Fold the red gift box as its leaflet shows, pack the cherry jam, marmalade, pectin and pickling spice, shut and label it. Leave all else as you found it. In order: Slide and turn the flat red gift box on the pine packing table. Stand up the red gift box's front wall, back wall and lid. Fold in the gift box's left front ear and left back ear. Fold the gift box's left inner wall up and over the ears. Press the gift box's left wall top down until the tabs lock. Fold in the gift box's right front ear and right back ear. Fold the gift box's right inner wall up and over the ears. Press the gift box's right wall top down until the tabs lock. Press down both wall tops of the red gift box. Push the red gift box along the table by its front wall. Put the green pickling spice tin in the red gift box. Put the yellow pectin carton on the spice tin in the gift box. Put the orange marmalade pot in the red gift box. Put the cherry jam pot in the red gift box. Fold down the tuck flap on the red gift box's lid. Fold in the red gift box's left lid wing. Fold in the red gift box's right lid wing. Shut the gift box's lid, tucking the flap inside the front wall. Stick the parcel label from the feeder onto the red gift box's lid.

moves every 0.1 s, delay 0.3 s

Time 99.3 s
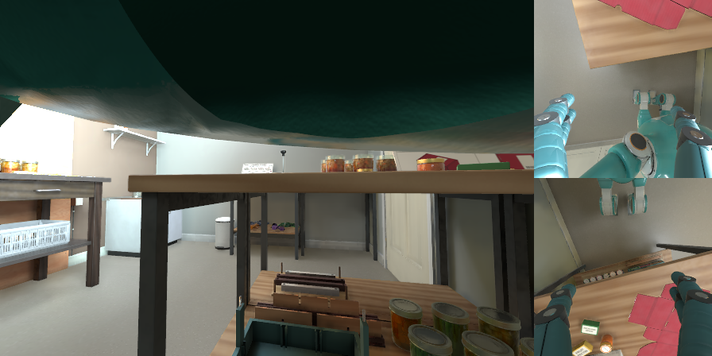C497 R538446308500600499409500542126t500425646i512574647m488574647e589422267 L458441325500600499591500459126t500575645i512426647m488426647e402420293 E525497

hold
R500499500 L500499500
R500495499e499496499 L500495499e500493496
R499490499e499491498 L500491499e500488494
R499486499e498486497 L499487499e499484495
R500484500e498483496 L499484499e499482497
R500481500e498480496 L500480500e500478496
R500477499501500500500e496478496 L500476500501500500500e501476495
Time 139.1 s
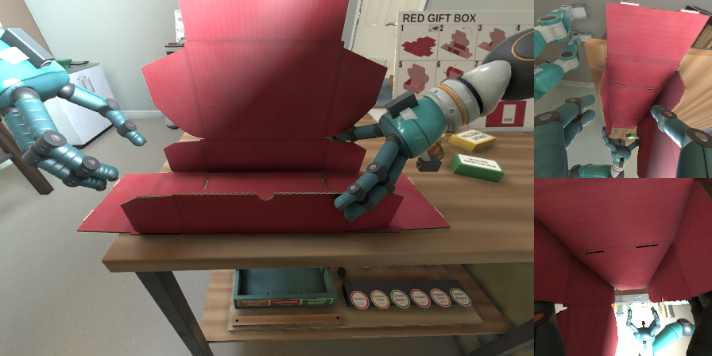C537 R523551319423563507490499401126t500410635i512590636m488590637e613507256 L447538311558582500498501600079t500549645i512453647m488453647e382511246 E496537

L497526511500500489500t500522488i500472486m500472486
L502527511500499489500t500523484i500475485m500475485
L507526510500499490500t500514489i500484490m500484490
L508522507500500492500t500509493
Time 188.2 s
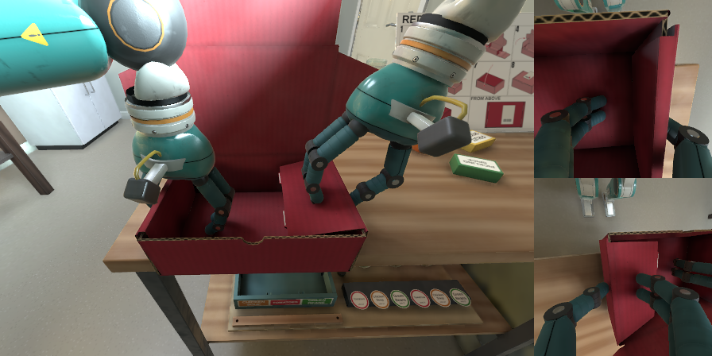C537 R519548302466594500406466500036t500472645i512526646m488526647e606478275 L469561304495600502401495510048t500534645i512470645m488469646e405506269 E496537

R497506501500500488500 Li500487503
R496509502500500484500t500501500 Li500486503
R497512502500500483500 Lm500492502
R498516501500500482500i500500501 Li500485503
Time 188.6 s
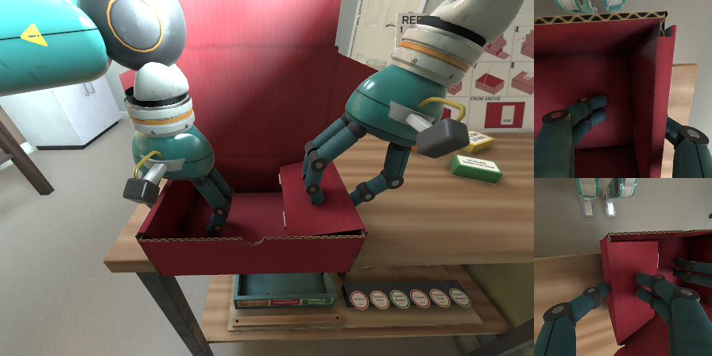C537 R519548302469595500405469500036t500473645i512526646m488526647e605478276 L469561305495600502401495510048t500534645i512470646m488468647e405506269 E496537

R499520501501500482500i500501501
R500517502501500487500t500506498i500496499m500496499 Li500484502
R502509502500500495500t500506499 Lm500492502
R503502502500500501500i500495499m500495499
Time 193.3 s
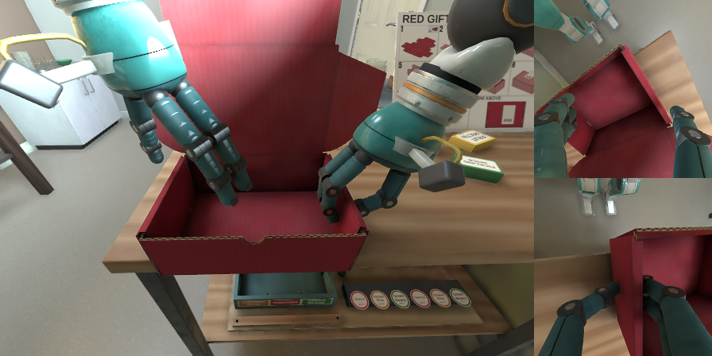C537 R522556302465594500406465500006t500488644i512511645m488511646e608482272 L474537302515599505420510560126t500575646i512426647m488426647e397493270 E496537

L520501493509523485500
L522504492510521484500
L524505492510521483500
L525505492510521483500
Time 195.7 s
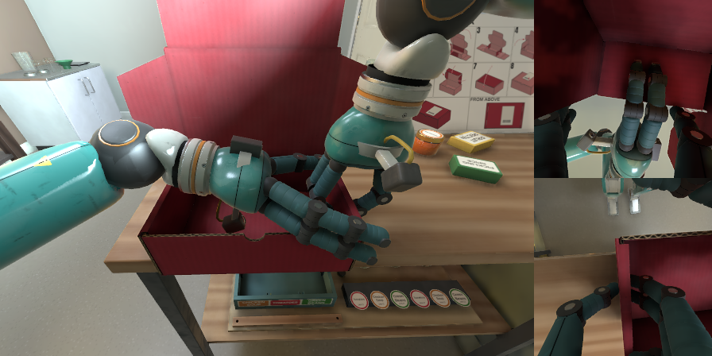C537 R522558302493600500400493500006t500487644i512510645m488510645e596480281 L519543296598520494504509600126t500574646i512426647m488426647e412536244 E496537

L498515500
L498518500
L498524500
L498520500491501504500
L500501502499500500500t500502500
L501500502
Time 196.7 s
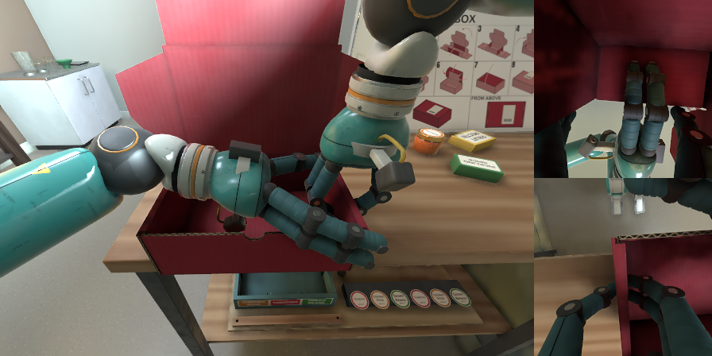C537 R522557302495600500400495500006t500487644i512510645m488510645e594479283 L519544296598519495504503600126t500576645i512426647m488426647e412536242 E496537

L499494499496501502500
L497486497493502504500
L490486496495502510500
L481492497500502516500
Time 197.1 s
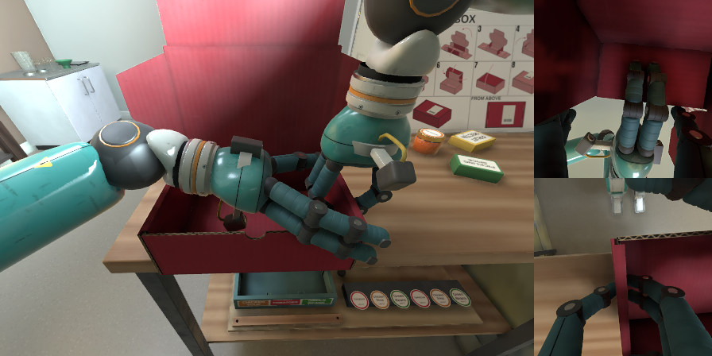C537 R522557302495600500400495500006t500487645i512510645m488510645e594479282 L519543297598520494505506600126t500576645i512426647m488426647e412536243 E496537

L477496498502501519500
L476497497502501521500
L476497497503502521500
L477497498503502520500
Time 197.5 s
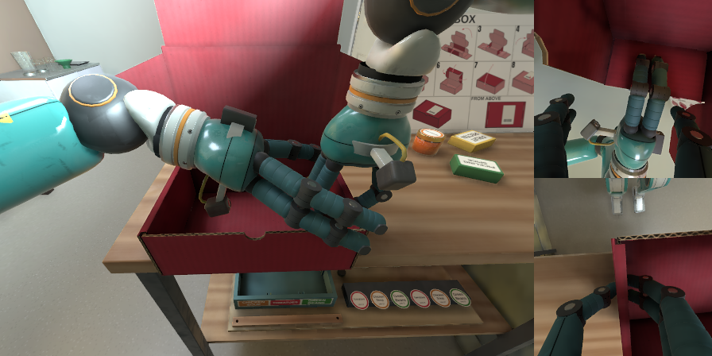C537 R522557302495600500400495500006t500487644i512510645m488510645e594479282 L516539295595530491505513599126t500575645i512426647m488426647e405528249 E496537

L484499499501501514500
hold
L500501499500500501500
hold
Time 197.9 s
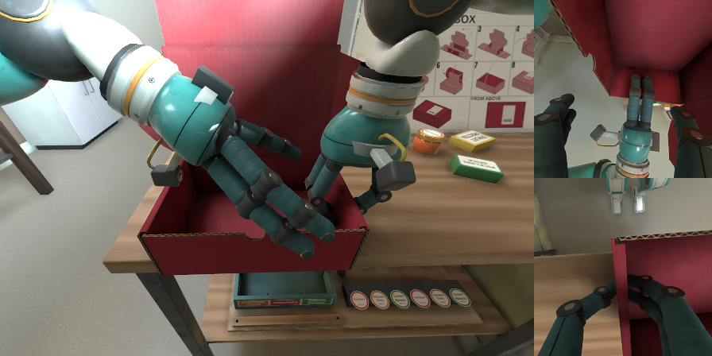C537 R522557302495600500400495500006t500487644i512510645m488510645e594479282 L504538295579561492504508600126t500575645i512426647m488426647e396515257 E496537

hold
hold
hold
hold
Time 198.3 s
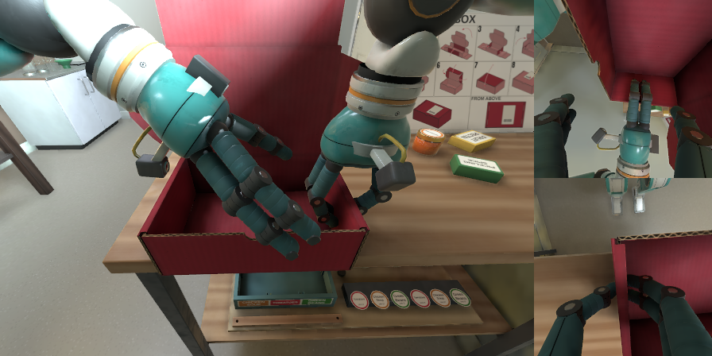C537 R522557302495600500400495500006t500487644i512510645m488510645e594479282 L502538295576565493503508600126t500575645i512426647m488426647e396512258 E496537

L500502499
hold
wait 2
R500500501500500498500t500503499i500497499m500498500 L492500499500499499500t500493500i500507500m500507500
R501499502500500496500t500501500i500499500m500499500 L484499498500498498500t500488500i500512500m500512500
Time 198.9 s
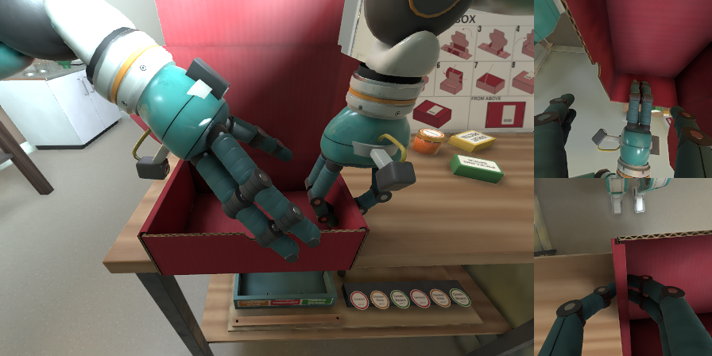C537 R522557302495600500400495500006t500487644i512510645m488510645e594479282 L502538294576565492503508600126t500575645i512426647m488426647e396513258 E496537

R501498502500499496500t500499500i500501500m500501500 L480499497499498497500t500488500i500511500m500511500
R501495501500499496500t500497500i500503500m500503500 L481500497499498497500t500490500i500511500m500511500
R501478501t500496500i500504500m500504500 L481500497500497498500t500493500i500511500m500511500
R500460500500499500500t500493500i500507500m500507500 L481500497500497498500t500495500i500511500m500511500
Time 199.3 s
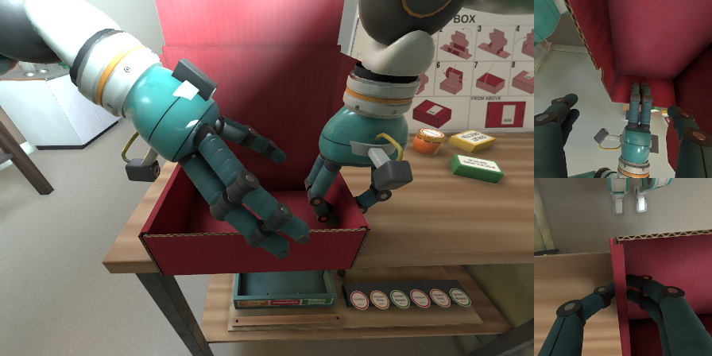C537 R522557302497600500400497500006t500487645i512510645m488511646e592479283 L500538294577564493502508600124t500571646i512430647m488431647e392513255 E496537

R499459497501495504500t500486500i500516501m500516500 L481499497499497497500t500495500i500511500m500511500
R499471494502489508500t500479500i500523501m500523501 L481500497499497497500t500494500i500504500m500504500
R499483493504483513500t500475500i500527501m500527501 L481500497500498498500t500492500i500504500m500504500
R500490494505479517500 L481500497500498498500t500496500i500500499m500500499
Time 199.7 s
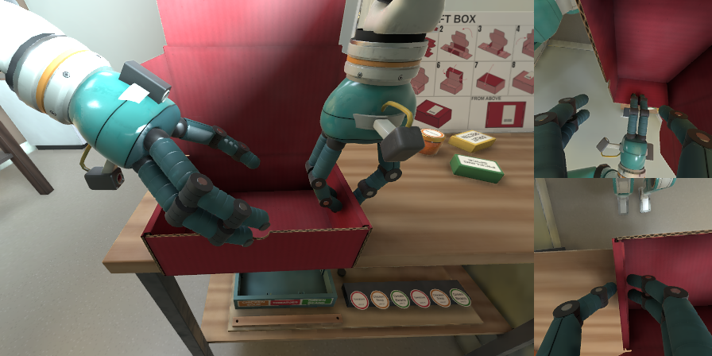C537 R523548303501600501400501498015t500482645i512514645m488515646e592473284 L491537293579561496498509600094t500558646i512447647m488447647e386513249 E496537

R500493494506478518500i500512500 L483501498500498497500t500496500i500507499m500507499
R499494493506478518500t500496500 L484501499500498496500t500500499i500502500m500501500
R498495492506478518500m500502500 L486502499500498494500t500499499i500502500m500502500
R499496493506478518500 L486502499500498494500t500488499i500508500m500508500
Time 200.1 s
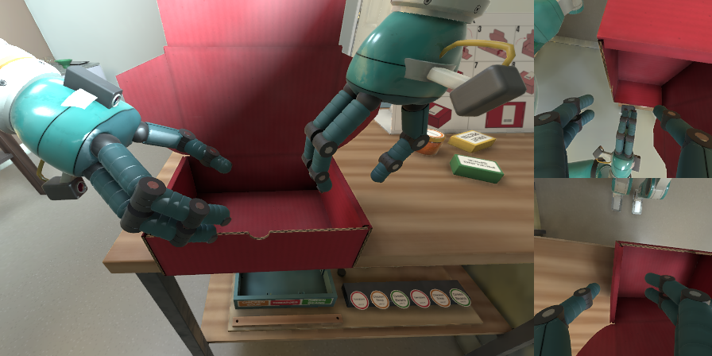C537 R522539300483598504404484475067t500457645i512541647m488541647e603470278 L482537292582558499495510599081t500551646i512452647m488453647e380512241 E496537

R499498493507479517500e521504478 L487503498500498494500t500497500i500499500m500499500
R500500494509480518500e520506478 L488503499500498494500
R501503494514482518500 L488503499500498493500
R501505494517485519500 L488503499500498493500
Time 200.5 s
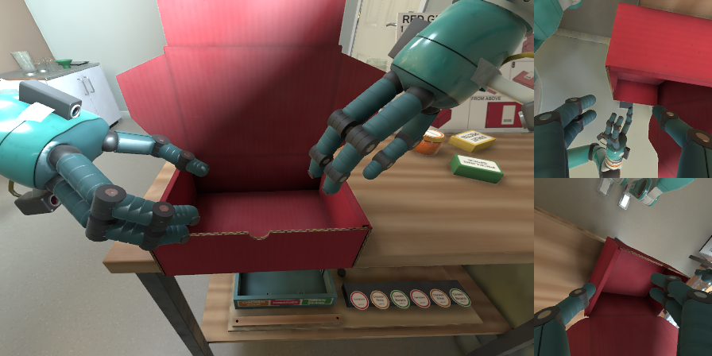C537 R521536297456590504424465445075t500453645i512545646m488545647e615472268 L476538291586551501492510599074t500547645i512457646m488457646e376514234 E496537

R501504494519487519500 L487501499501498494500
R501506494518487519500 L488503498501498494500
R501507495518487519500 L491503499500498495500
R501508496518488519500 L493502500500499496500
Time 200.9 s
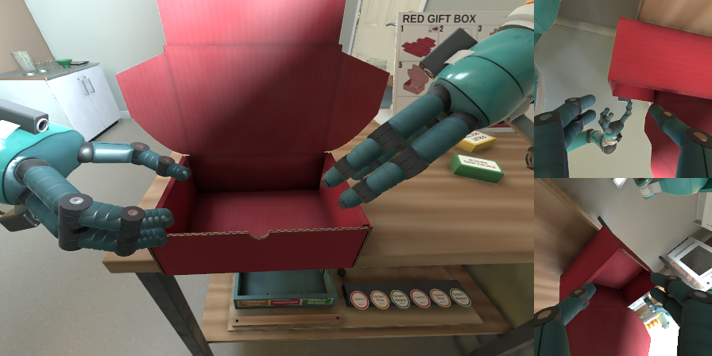C537 R520536295433574505452462421076t500453645i512545646m488546647e623476257 L471538291591542504490511599075t500546645i512455647m488454646e375516227 E496537

R501508496519488519500 L496501500
R501508495518488518500e494561465 L499501500
R501512497512492512500e490553471 L500507500
R501516499505497505500e490535482 L500514499
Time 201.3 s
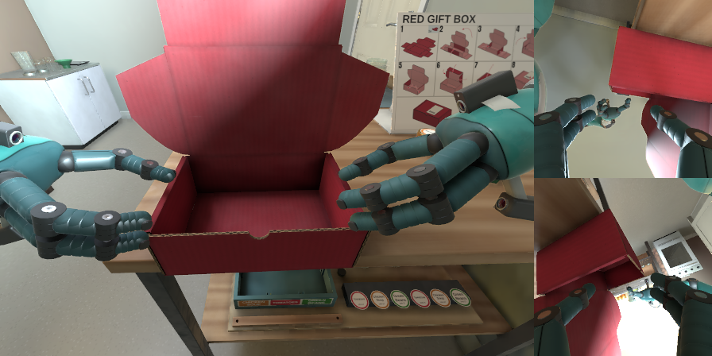C537 R520538293415551508476475406076t500453645i512545646m488546647e628488246 L467539291593535507489511599075t500547645i512454646m488454646e375519222 E496537

R500516499e492521491 L499517499
R500513500e494514493 L499513500
R500513500e495512495 L499514500
R500515499e495512495 L499517499t500502500
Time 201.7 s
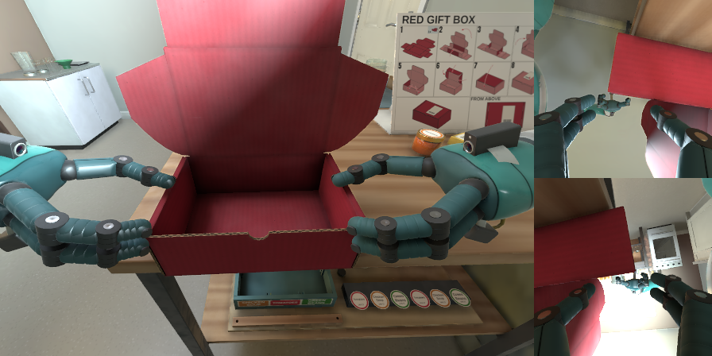C537 R520543291406534505491490401076t500453645i512545646m488546647e624509235 L466542291593535506489511599075t500547645i512454646m488454646e376520221 E496537

R501515499 L499517499
Lt500503501
Rt500498501
hold
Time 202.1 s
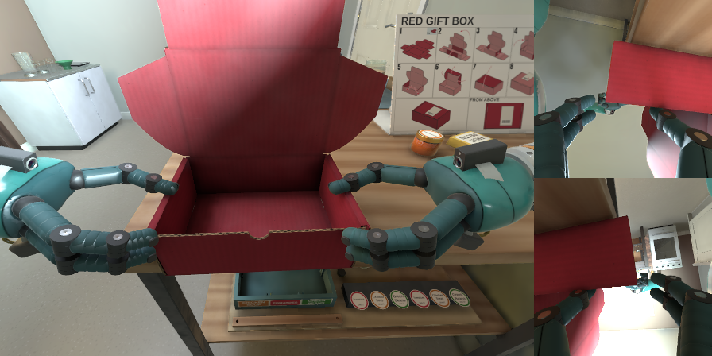C537 R520546292406533507491493401075t500454645i512545646m488546647e622515233 L467545291594533508489507599074t500545645i512454646m488454646e377522221 E496537

R502513500 Lt500504501
R502517500 L498518500
R502520500 L499520500
R503508502493499499500 L501509500491498502500
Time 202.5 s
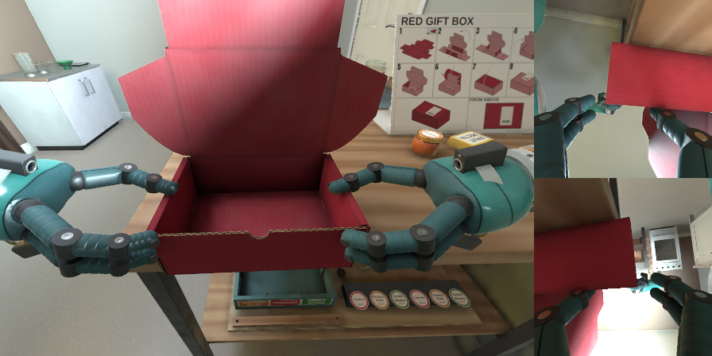C537 R520546292406533507491495401075t500453645i512545646m488546647e622515232 L467545291594533509489505599074t500546645i512454646m488454646e377523220 E496537

R504494504492498497500t500497501 L504496500491497503500t500505500
R495489504493498487500 L513490501491499513500
R484490502496499476500t500497500 L522490502493501524500t500503500e491466542
R479502501500498470500 L524502503497502530500t500501500e502469551
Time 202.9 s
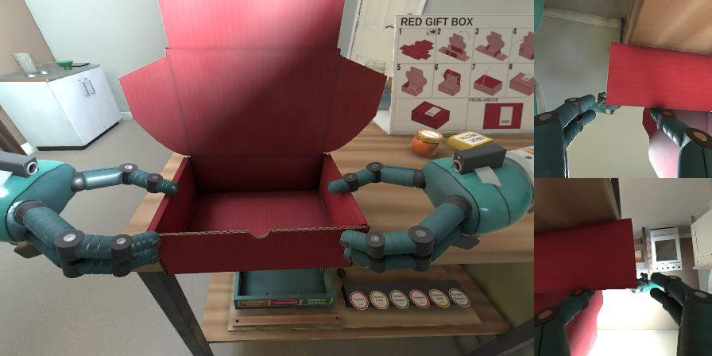C537 R520546292406533507491497400075t500453646i512545646m488546647e622515233 L467545291594533510488504599075t500547646i512454646m488454646e377523220 E496537

R480517502502498470500t500501499 L520518503499503530500t500498500
R487517510501499480500 L511518510499503520500t500497500
R495508517500500492500 L503509518
R500504520 L500504521
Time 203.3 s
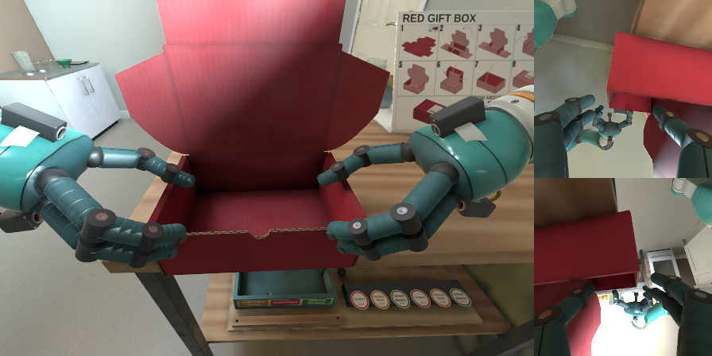C537 R515544292420560503493495400077t500451646i512545646m488546647e622500248 L474543291579560507486506599079t500550646i512454646m488454646e374511233 E496537

R500502520500501500500 L499502522500501500500
R499502521500502500500 L499502523
R499502521 L499502522500501500500
R499501517500501500500 L499502518500501500500
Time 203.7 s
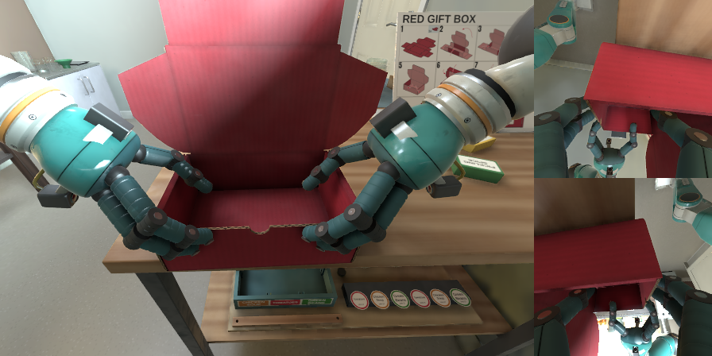C537 R512549297432573503493497400076t500453645i512546646m488546647e616499259 L476549296567574505488504599077t500548646i512454646m488454646e380509245 E496537

R499500512 L500501513
R500495501500501500500 L500495502
R500488491 L500487492
R501482490 L500481490
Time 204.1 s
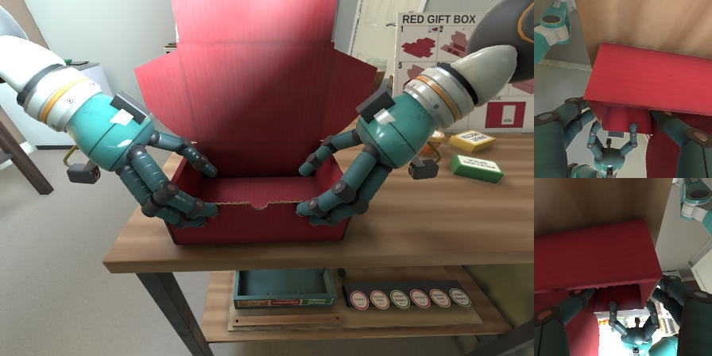C537 R512549307432573504491498400076t500453645i512545646m488546647e612499262 L476549306567574504490504599077t500547646i512454646m488453646e384509250 E496537

R501480494 L500480494
R500486498 L501487497
L500496499
hold
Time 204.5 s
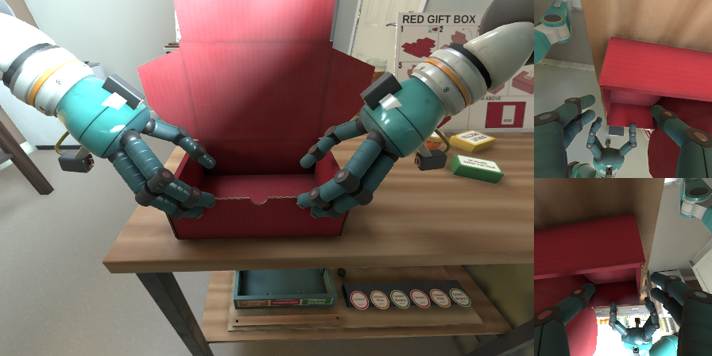C537 R512544306432573505490498400076t500453645i512545646m488546647e614497262 L476544305567574504490503599077t500547646i512454646m488453646e383507250 E496537

R500501499
R501500500 L498500500499500500500
R513491504499501497500 L484496498493494500500
R528482509499503494500 L466492495487487501500
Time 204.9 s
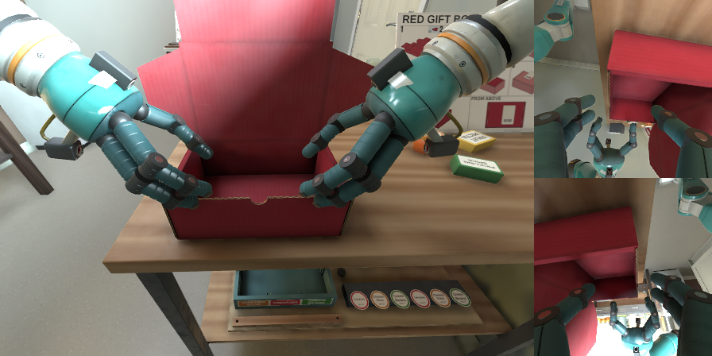C537 R512540305432573505491498400076t500453645i512545646m488546647e614495262 L476540305567574504490504599077t500547646i512454646m488453646e382505251 E496537

R539484513499505491500 L457489493484484501500
R545494516498506489500t500503500i500496500m500497500e512475494 L456489492483483501500
R548500519497507487500i500497500m500498500 L456489493482483501500
R548500519497507487500t500513500i500490500m500491500 L457490494482484501500
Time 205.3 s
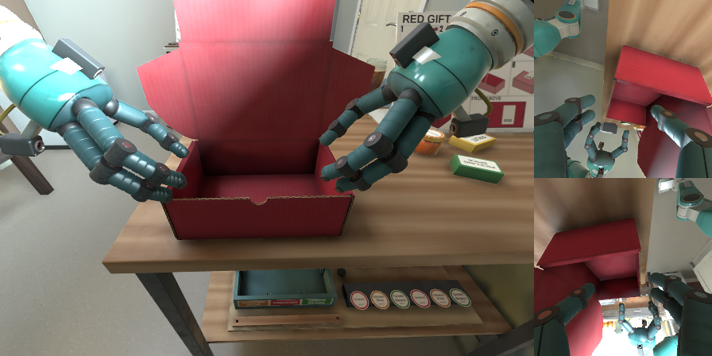C537 R520535307436577506487498401076t500453645i512546646m488546647e617491261 L466537303566575503478515596077t500547646i512454646m488453646e378502248 E496537

R547500519498506487500t500501500i500499500m500499500 L465491496486487501500
R548499519498506487500t500511499i500491499m500491499 L474493496490490501500
R548500519497507487500t500497500i500502500m500501500 L486497497494494501500
R548500520497507487500m500501500
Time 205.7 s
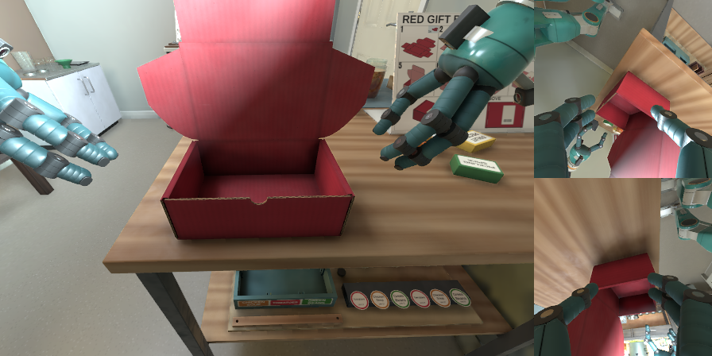C537 R541535315452588508477497403064t500460645i512540647m488541647e621481258 L448532301564577500455537581077t500547646i512454646m488453646e369494239 E496537

R548500519496506487500
R548500519496506487500 L500500501
R547500519496507487500e495491507
R547500519496507487500e493492510
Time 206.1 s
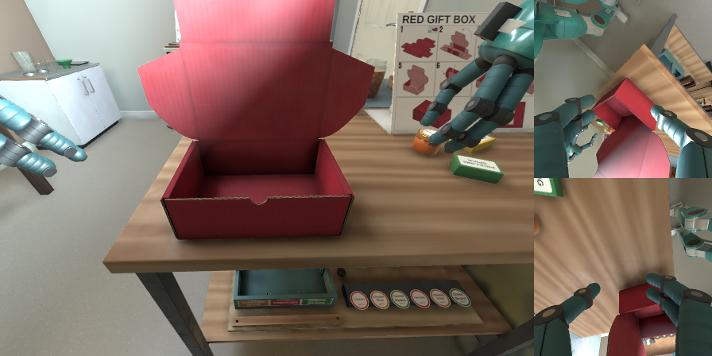C537 R562535323470595508468498405064t500459645i512540646m488540647e623476258 L443531300564577500449543575077t500547646i512454646m488453646e366490236 E496537

R547502520496507487500e491496511
R545507519495506488500e489500513
R539519516497504491500
R531533512499502495500
